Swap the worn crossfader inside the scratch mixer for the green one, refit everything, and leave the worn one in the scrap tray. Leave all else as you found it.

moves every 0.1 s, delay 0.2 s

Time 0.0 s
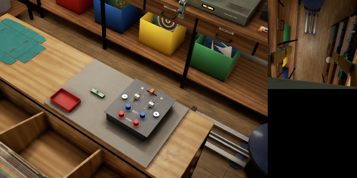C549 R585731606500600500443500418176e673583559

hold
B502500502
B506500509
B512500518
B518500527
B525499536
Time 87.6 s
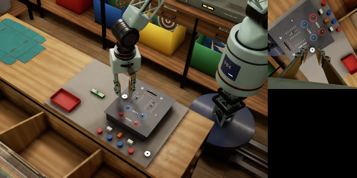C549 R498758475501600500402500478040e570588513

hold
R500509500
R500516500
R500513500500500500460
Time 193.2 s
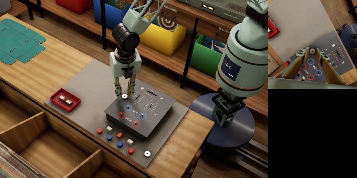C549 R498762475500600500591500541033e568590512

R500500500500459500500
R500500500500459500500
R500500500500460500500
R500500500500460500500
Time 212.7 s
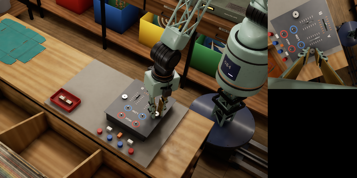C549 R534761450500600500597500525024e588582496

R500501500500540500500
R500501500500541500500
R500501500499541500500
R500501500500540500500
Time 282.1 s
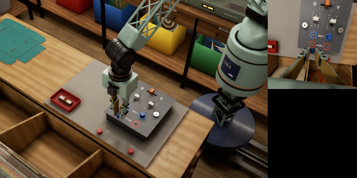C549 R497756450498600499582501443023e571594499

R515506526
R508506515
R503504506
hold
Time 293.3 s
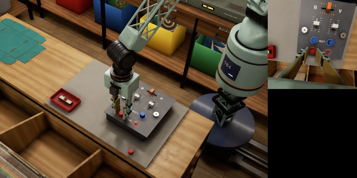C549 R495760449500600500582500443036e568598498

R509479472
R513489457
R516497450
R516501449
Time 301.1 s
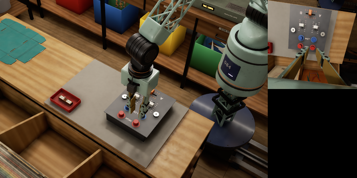C549 R512740440499600499582501443038e587581500

R507499544501500499533
R506505534
R503506520
hold
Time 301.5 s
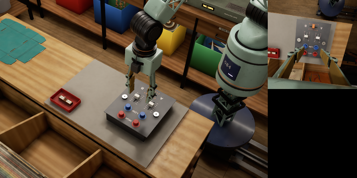C549 R515735458499600498582500443091e590574511

hold
hold
hold
hold
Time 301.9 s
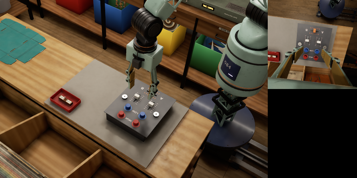C549 R516736461499600499582500443090e590574511

hold
hold
hold
hold
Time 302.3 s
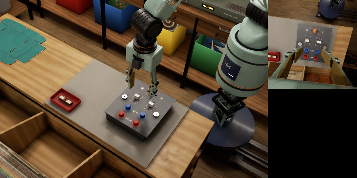C549 R516736461500600500582500443090e589574511

hold
hold
hold
hold
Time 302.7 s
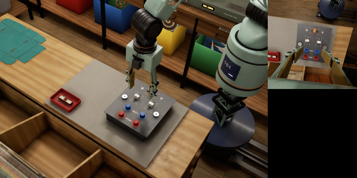C549 R516737461500600500582500443090e589574511

hold
hold
hold
hold
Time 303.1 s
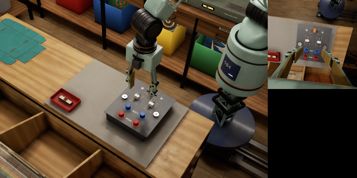C549 R516737461500600500582500443090e589574511

done
